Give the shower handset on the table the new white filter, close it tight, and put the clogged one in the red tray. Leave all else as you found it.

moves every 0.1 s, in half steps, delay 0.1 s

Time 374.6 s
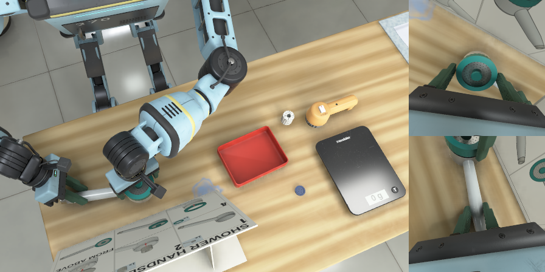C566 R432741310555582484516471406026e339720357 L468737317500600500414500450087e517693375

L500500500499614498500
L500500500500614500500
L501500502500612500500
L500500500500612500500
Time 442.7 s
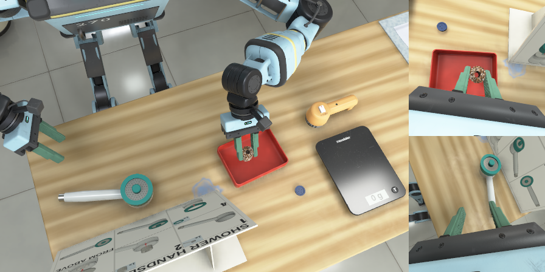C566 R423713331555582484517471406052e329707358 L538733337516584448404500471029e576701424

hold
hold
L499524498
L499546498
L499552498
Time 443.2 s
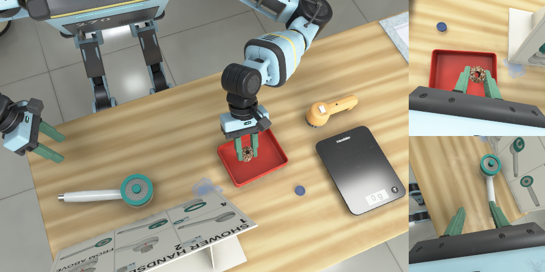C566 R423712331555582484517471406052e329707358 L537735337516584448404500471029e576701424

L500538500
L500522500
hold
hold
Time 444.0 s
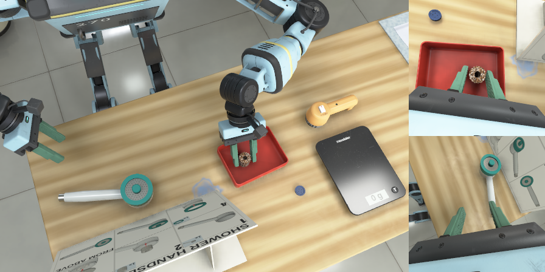C566 R423713331555582484517471406052e329707358 L537743337516584448404500471046e576705425

hold
L500486500e504486498
L500460500
L497434503
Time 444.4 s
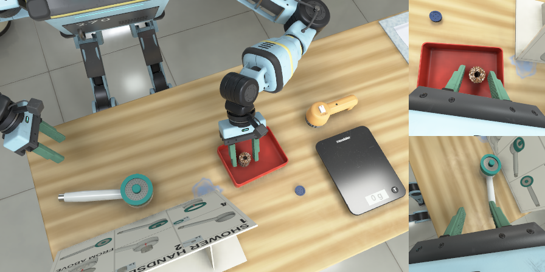C566 R423713331555582484517471406052e329707358 L537741337516584448404500471050e576704425

L490416511
L481408520
L470406529
L461420540
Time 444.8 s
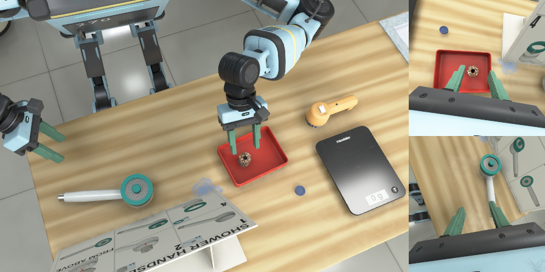C566 R423712331555582484517471406052e329707358 L534723340516584448404500471050e576698423

L450440549e496470482
L448468550e494478483
L454492543
L468504530
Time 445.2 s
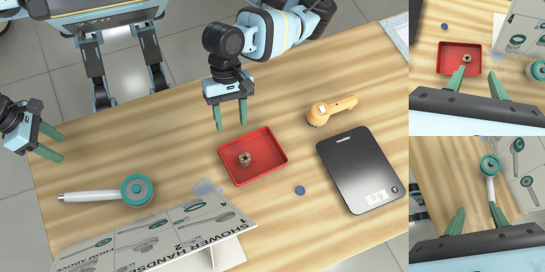C566 R423712331555582484517471406052e329707358 L524712349516584447404500471050e575692419

L484506514
hold
hold
hold
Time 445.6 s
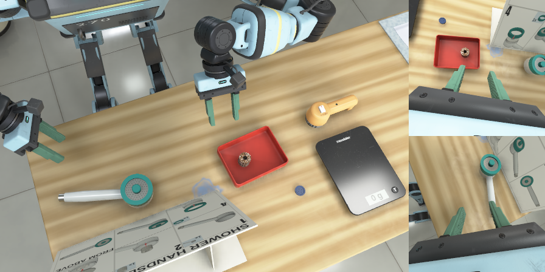C566 R423713331555582484517471406052e329707358 L521713352516584448404500471050e574692417

hold
hold
hold
hold
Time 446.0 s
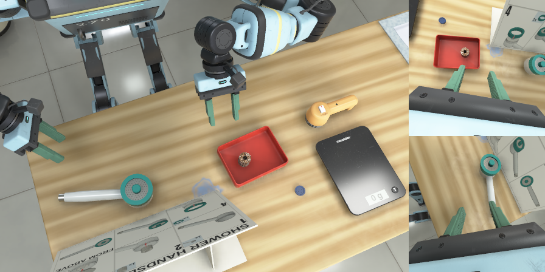C566 R423713331555582484517471406052e329707358 L521713352516584448404500471050e574692417

hold
hold
hold
hold
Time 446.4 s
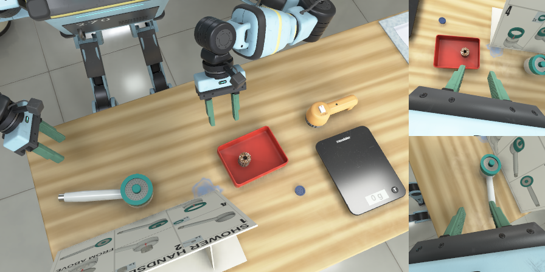C566 R423713331555582484517471406052e329707358 L521713352516584448404500471050e574692417

done
